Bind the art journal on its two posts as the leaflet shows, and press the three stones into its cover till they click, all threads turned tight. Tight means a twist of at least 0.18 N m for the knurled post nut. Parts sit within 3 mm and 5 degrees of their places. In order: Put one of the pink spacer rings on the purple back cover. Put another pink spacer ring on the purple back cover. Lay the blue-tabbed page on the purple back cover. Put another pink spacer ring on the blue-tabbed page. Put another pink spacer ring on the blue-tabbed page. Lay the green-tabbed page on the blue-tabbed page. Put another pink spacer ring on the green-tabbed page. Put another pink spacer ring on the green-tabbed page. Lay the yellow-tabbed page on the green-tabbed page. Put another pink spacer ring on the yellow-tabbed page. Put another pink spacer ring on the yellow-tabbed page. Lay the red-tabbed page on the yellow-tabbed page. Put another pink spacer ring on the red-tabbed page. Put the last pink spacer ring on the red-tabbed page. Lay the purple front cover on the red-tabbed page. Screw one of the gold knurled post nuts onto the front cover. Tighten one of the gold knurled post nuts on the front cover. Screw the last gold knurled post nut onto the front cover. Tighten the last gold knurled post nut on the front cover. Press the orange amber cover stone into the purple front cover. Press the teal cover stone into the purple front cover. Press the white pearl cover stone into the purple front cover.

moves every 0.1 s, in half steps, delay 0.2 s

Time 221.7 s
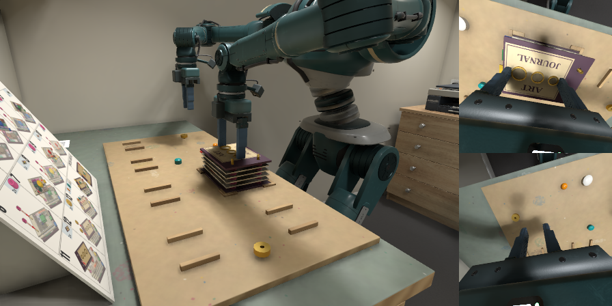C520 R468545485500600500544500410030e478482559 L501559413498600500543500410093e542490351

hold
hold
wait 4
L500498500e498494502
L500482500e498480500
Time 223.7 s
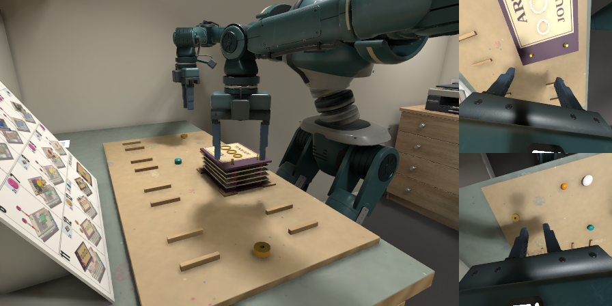C520 R468545485500600500544500410030e478482559 L506554381499600500600501504075e564486338

L513526409500406500500
L511526409500406500500
L510526411500406500500
L513526409500406500500e531504496
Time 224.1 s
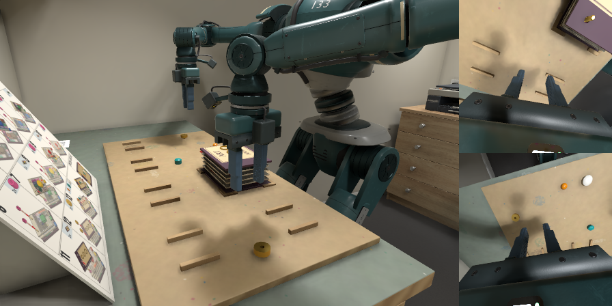C520 R468545485500600500544500410030e478482559 L509559361500600500573500568039e577489334

L512526413500408498500e525502497
L510520429500426500500e516500498
L507516448500446500500
L504506472498470500500
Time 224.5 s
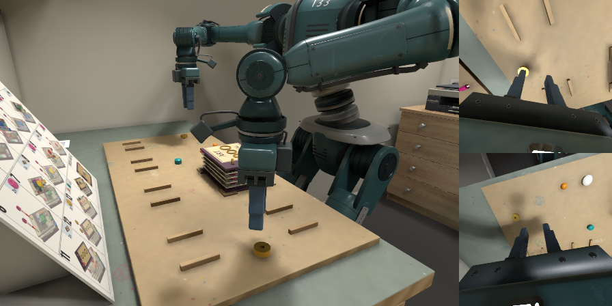C520 R468545485500600500544500410030e478482559 L512565342500600500512500599038e583490333

L501502492
hold
hold
hold
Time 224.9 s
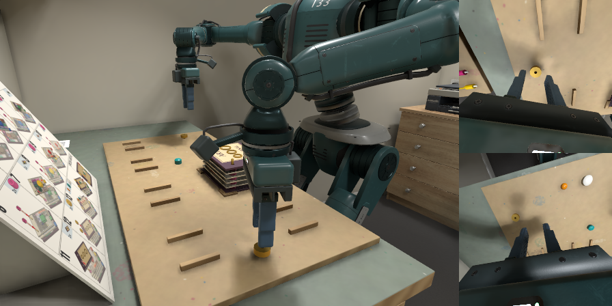C520 R468545485500600500544500410030e478482559 L513566336500600500493500600038e585490333

L500506500500490500500
L500512500502478500500
L500518500502476500500
L500522500500480500500
L502526500500488500500
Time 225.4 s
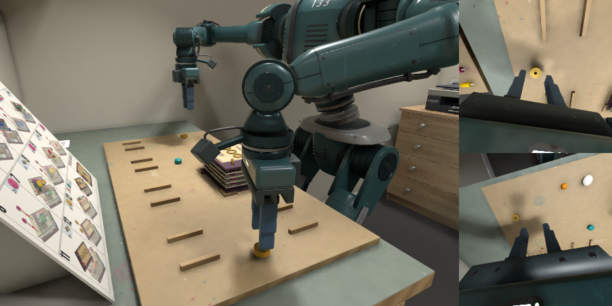C520 R468545485500600500544500410030e478482559 L513567336500600500486500599038e584491333

L500526500500496500476
L500516500
hold
L500500500
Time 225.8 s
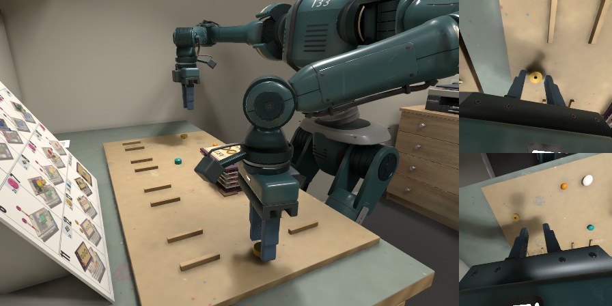C520 R468545485500600500544500410030e478482559 L513573336500600500476500597033e584493333

L500498500
L500482500
L499462504500498500500
L495456523500484500500
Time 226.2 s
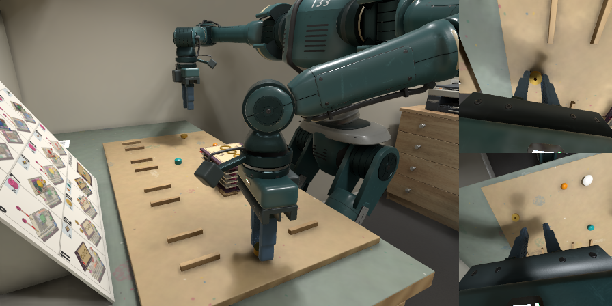C520 R468545485500600500544500410030e478482559 L513573337500600500476500597023e583493334

L491460547500466500500
L486466571500446500500
L484470583500430500500
L483472591500426498500
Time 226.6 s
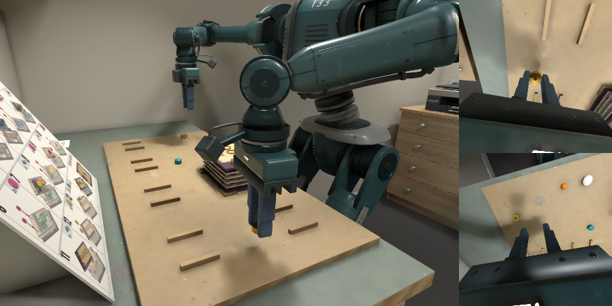C520 R468545485500600500544500410030e478482559 L512565342500600500464500593023e584491333

L483472593500426498500e457490506
L483472591500426500500
L483472591502424500500
L483474591502426500500
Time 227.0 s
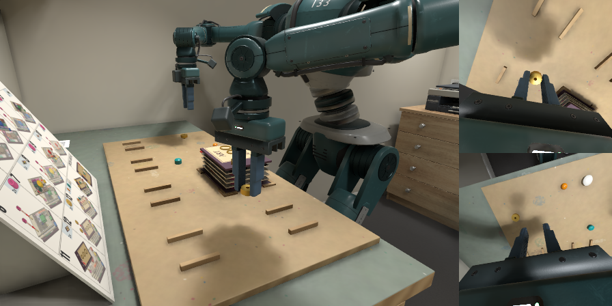C520 R468545485500600500544500410030e478482559 L508559361500600500422500562023e576490334

L483474591500426500500
L483476591500422500500
L484482583502426500500
L490498559502450500500
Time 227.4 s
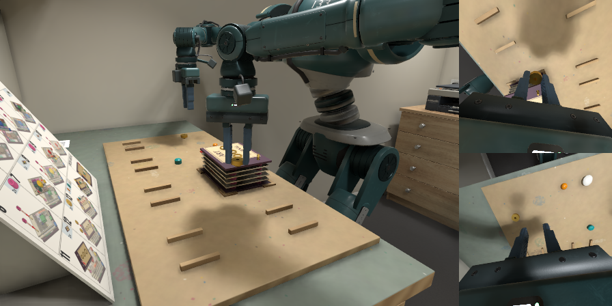C520 R468545485500600500544500410030e478482559 L504553381500600500401500511023e565489338

L495510536500476498500
L498510518
L499504506500498500500
L500502500
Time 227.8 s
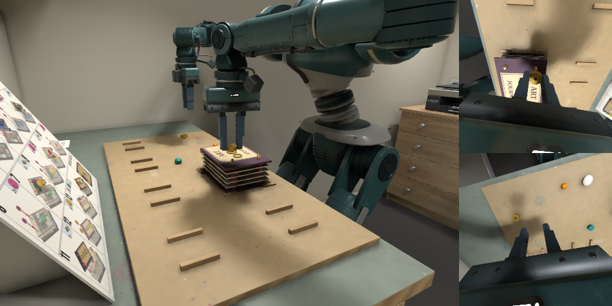C520 R468545485500600500544500410030e478482559 L501551394500600500404500473023e555490342

hold
hold
hold
L502502488
L505506478
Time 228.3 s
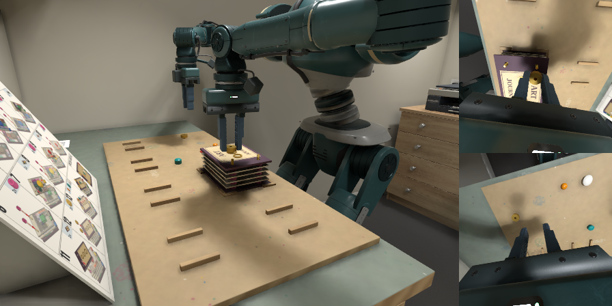C520 R468545485500600500544500410030e478482559 L501552395500600500404500472023e554491343

L504510482
L503510494
L500508500
L500506500e500498500
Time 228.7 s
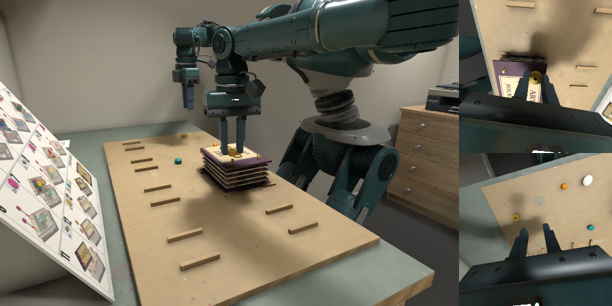C520 R468545485500600500544500410030e478482559 L502553392500600500404500472023e556491341

L500506500e500498500
L500508500
L500512500
L498512500500506500500
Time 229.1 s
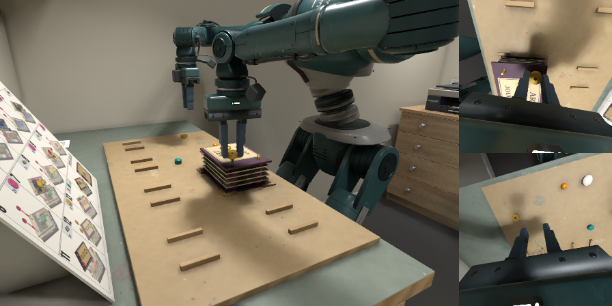C520 R467545485500600500544500410030e478482559 L502555392500600500404500472023e556491341

L500508500500542500500
L498502500500582502500
L498502500500600500500e500492498
L500502500500604500500
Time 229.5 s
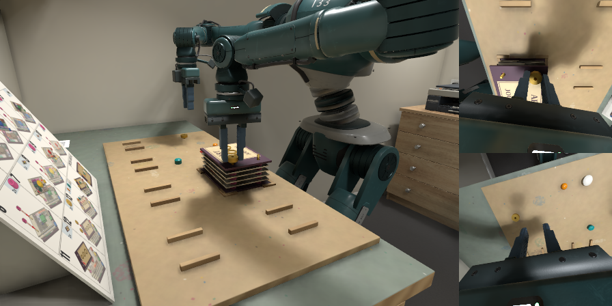C520 R468545485500600500544500410030e478482559 L502557392501600500401501485023e556492342

L500502500500604502500
L500502500500604500500e500488498
L500502500500604500500
L500502500500602500500
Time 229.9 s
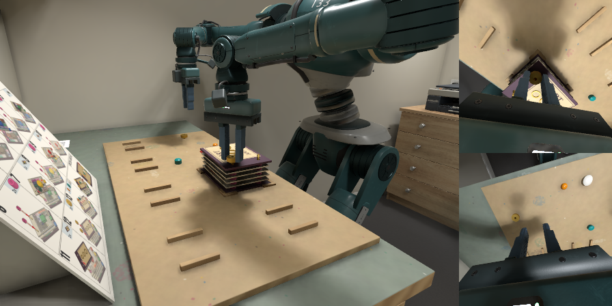C520 R468545485500600500544500410030e478482559 L502557392500600500418500557023e556491341

L500502500500604500500
L500502500500604500500
L500502500500602500500
L500502500500602500500e498492502
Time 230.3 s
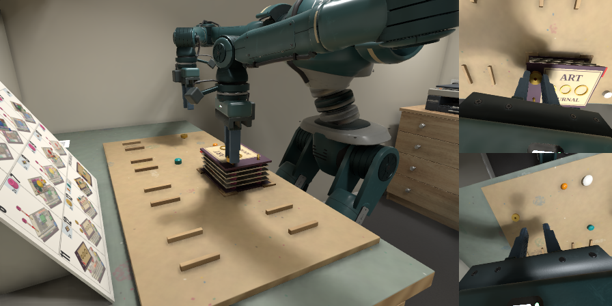C520 R468545485500600500544500410030e478482559 L502557392500600500483500598023e556489342

L500502500500604500500
L500502500500604500500
L500502500500604500500
L500502500500602500500
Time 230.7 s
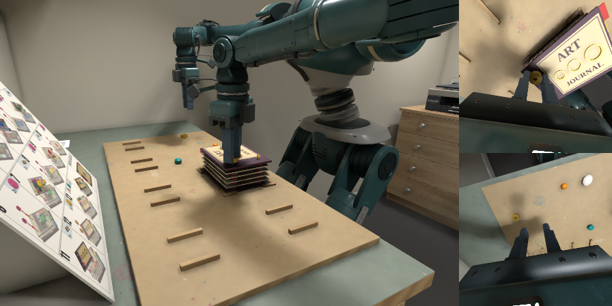C520 R468545485500600500544500410030e478481559 L502557392500600500556500583023e556488342

L500502498500602500500e498488500
L500502498500604500500
L500502498498604500500
L500502498498602500500
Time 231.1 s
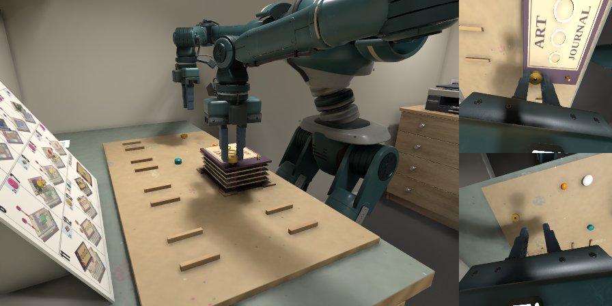C520 R468545485500600500544500410030e478482559 L502557392500600501598500519023e555486342

L500502498500602500500
L500502498500602500500
L500502498498604500500e496490501
L500502498498604500500
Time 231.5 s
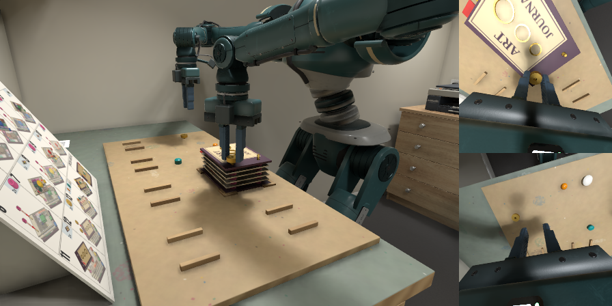C520 R468545485500600500544500410030e478482559 L502557392500600501584500445023e555486342

L500502498500602500500
L500502498500604500500
L498502498500602500500
L498502498500596500500e498492502
